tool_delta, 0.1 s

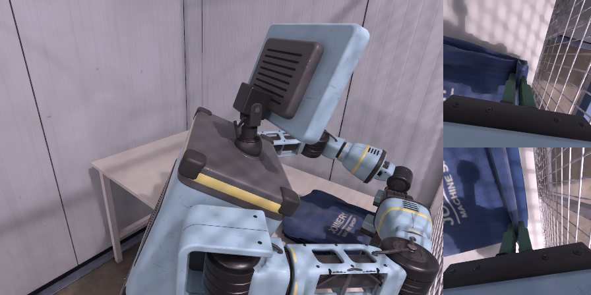R 508 663 669, -2 100 10, 76 8 -64, 7. L 645 664 831, 14 98 15, 75 0 -66, 8. Base. Camera 1560, 1 41 91, 100 -2 0

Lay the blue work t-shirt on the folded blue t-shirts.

R501502499500500500500 L501502500500500500499 B500500500
